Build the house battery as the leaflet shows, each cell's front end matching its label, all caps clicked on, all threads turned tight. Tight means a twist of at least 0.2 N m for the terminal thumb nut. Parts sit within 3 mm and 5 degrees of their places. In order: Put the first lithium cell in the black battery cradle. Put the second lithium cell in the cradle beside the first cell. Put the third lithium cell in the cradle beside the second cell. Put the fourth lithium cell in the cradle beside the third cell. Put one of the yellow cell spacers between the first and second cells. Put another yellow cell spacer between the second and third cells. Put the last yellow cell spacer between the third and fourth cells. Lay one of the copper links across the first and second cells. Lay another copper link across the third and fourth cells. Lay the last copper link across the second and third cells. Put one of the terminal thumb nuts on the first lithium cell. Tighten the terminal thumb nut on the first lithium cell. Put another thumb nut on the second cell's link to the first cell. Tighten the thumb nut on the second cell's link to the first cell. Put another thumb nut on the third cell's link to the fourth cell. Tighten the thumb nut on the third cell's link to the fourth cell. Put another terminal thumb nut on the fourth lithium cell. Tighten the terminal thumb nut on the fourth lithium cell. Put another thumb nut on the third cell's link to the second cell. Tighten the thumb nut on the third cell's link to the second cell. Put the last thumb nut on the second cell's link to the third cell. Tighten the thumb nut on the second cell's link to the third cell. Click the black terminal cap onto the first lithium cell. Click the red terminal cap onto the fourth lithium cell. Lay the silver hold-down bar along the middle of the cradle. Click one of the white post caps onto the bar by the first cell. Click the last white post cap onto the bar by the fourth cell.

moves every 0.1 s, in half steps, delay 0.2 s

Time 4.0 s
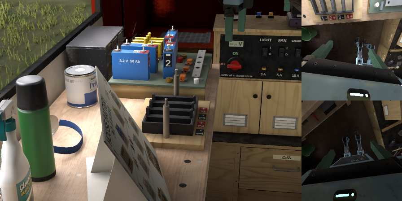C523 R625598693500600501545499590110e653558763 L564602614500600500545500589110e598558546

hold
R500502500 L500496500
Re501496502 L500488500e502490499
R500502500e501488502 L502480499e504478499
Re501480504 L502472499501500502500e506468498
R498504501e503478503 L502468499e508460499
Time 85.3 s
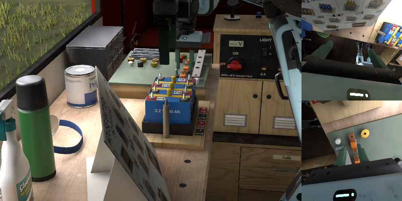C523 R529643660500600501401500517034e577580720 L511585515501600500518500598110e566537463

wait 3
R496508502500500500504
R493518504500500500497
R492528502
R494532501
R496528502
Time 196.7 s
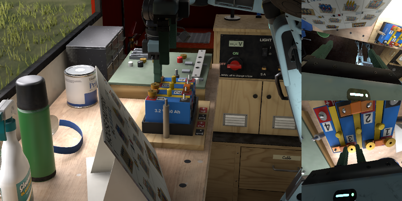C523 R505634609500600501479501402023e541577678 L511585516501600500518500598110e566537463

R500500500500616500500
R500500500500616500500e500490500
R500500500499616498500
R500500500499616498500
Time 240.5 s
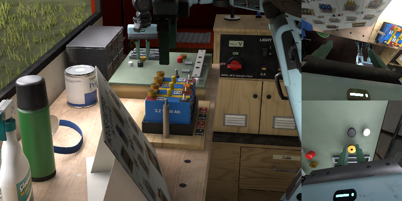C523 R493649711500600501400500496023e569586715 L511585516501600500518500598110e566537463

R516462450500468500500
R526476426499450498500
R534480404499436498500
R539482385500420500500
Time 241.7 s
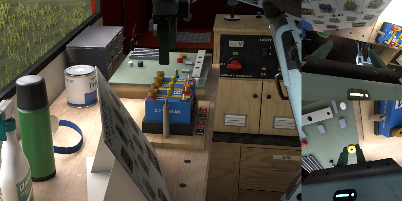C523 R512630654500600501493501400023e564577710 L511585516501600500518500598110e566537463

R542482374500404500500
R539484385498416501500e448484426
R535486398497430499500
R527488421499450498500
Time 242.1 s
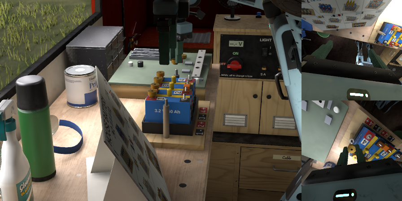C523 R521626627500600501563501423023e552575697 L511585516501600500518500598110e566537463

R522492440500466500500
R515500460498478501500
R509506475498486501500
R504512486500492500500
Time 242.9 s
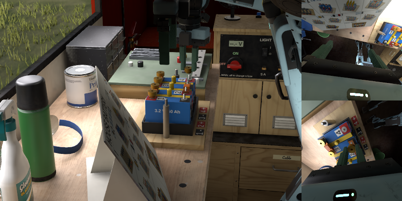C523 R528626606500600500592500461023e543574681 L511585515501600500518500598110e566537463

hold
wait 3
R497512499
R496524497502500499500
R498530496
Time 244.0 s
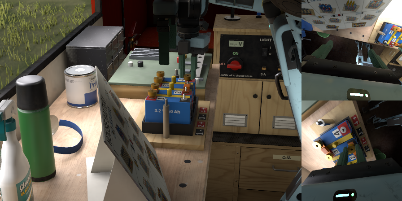C523 R528632605500600501592500460023e542577681 L511585515501600500518500598110e566537463

hold
hold
R498504501500534500500e500492500
R498504501500572500500
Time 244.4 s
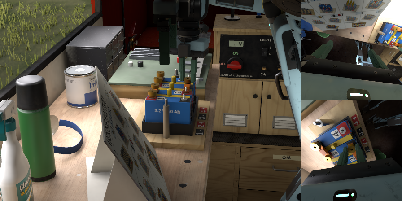C523 R528634605500600501592500460023e542578681 L511585515501600500518500598110e566537463

R498504501500596500500
R498504501500610500500e503492501
R498504501500616500500
R498504501499616498500e503488501
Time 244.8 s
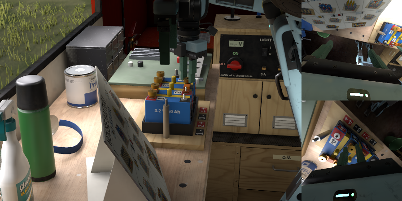C523 R528634605500600501559500419023e542577681 L511585515500600500518500598110e566537463

R498502501499616498500
R498502501500618500500
R498502501500618500500e502488499
R498502501500618500500
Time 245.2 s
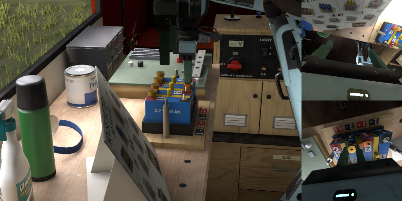C523 R528634605500600500478500403023e543575681 L511585515501600500518500598110e566537463

R500502500500616500500
R500502500500616500500e501486497
R500502500500616500500
R500502500500618500500
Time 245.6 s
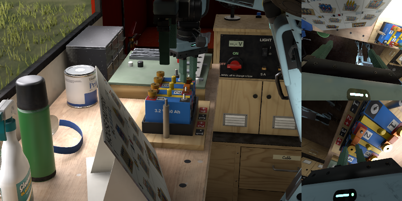C523 R528634605500600500412500453023e543573681 L511585515501600500518500598110e566537463

R500502500500616500500e503484496
R500502500499616498500
R500502500499616498500
R500502500500618500500e502482495
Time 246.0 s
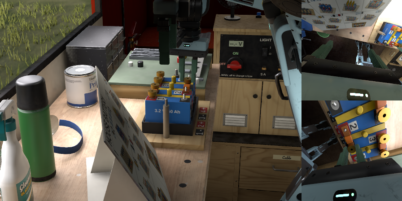C523 R528634605499600501407499537023e543569680 L511585516500600500518500598110e566537463

R500502500500620500500
R500502500500622500500
R500502500500616500500e503480494
R500502500500600500500
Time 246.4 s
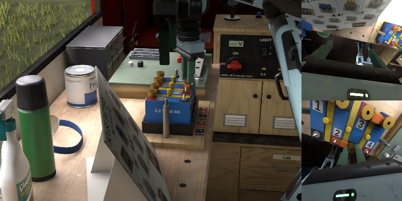C523 R528634605499600501469499595023e544566679 L511585515501600500518500598110e566537463

R500502500500578500500
R500502500499550498500
R500502500500528500510
hold
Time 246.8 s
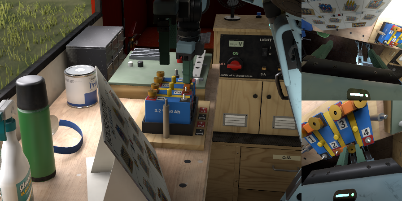C523 R528634605500600502535498594023e544563678 L511585515501600500518500598110e566537463

hold
hold
R502500499499482498500
R500500500499438498500e498508501
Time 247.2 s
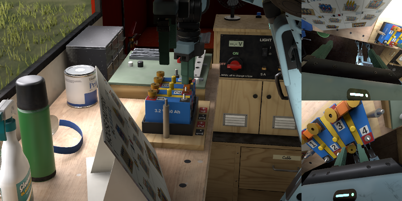C523 R528634605500600502542498591033e544563678 L511585515501600500518500598110e566537463

R500500500500398500500
R500500500500382500500
R500500500500378500500e497516504
R500500500500378500500
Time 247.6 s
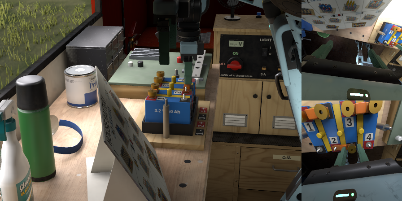C523 R528634605500600501492499600033e544564679 L511585515501600500518500598110e566537463

R500498500500378500500
R500500500500378500500e497516504
R498500501500378500500
R501500502502382499500e498510501
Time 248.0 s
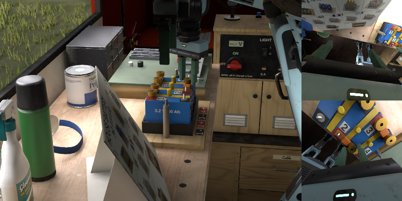C523 R528634605500600501417499555033e543569680 L511585515501600500518500598110e566537463

R500500500500384500500
R500500500500384500500
R500502500500384500500e498512501
R500500500500386500500
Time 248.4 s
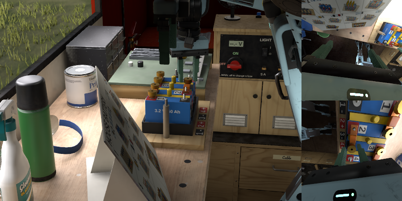C523 R528634605500600501404500471033e543571680 L511585515500600500518500598110e566536463

R500500500500384500500
R500500500500386500500e498508501
R500500500500386500500
R500500500500384500500
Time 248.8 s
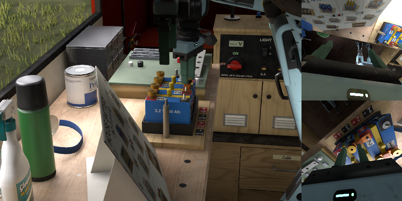C523 R528634605500600501459501409033e542574680 L511585515501600500518500598110e566536463

R500500500500384500500e500508500
R498500501500386500500
R500498500500386500500
R500502500500398500500e498508501
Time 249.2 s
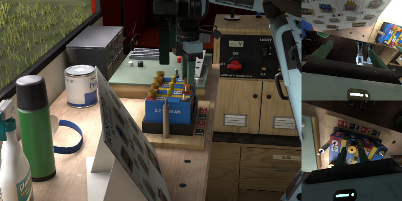C523 R528634605500600501542501409033e542576681 L511585516500600500518500598110e566537463

R500500500500416500467
R500500500500448500500
R500498500500478500500
hold
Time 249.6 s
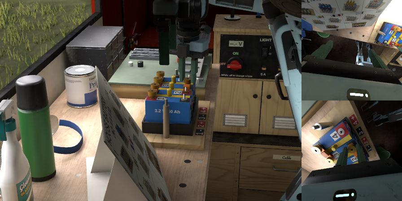C523 R528634605500600501590500456024e542578681 L511585515501600500518500598110e566537463

hold
hold
R500500500500536500500
R500500500500572500500
R500498500500596500500e503488501
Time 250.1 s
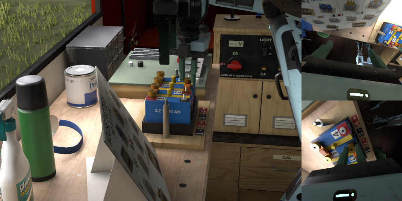C523 R528634605500600501591500458023e542578681 L511585516501600500518500598110e566537463

R500498500500608500500
R500498500500614500500
R500498500500616500500e500488500
R500498500500616500500
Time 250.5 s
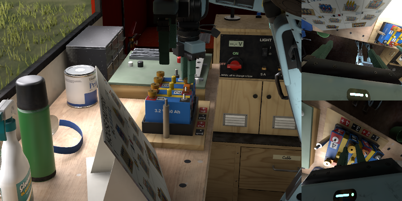C523 R528634605500600501540501408023e542577681 L511585515501600500518500598110e566536463

R500498500500616500500
R500498500500616500500e503486501
R500498500500616500500
R500498500500614500500e503482496
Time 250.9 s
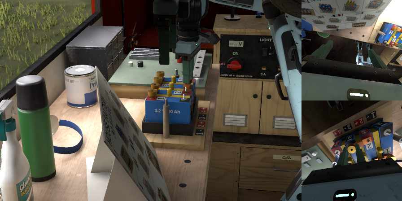C523 R528634605500600501456501410023e542575681 L511585515500600500518500598110e566537463

R500498500500616500500
R500498500500618500500
R501498502500620500500e503488501
R501498502500620500500
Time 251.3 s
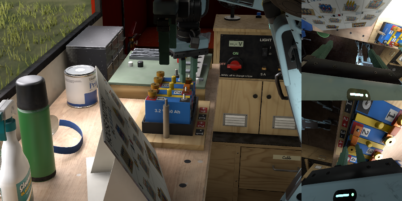C523 R528634605500600501404500474023e543572680 L511585515501600500518500598110e566537463

R501498502500620500500e504480498
R500498500500622500500
R500498500500622500500
R500498500500620500500e503480494
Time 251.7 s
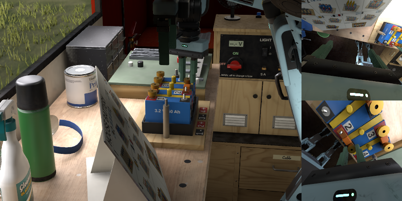C523 R528634605500600501419499559023e543569680 L511585515501600500518500598110e566537463

R502498499500622500500
R502498499500614500500
R502498499500596500500e504482498
R502498499500572500500
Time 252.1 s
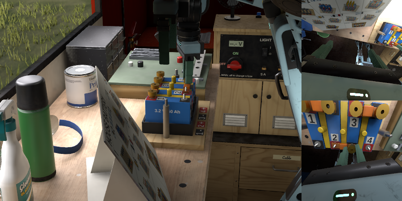C523 R528634605500600501495499600023e544565679 L511585516501600500518500598110e566536463

R502498499500544500500
R502498499499524498510
hold
hold
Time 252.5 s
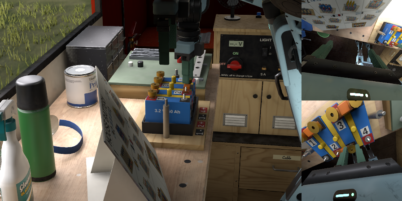C523 R528634605500600501540499592024e544563679 L511585516501600500518500598110e566537463

hold
R498500501501474502500
R500500500501428502500e498508501
R500500500500392500500
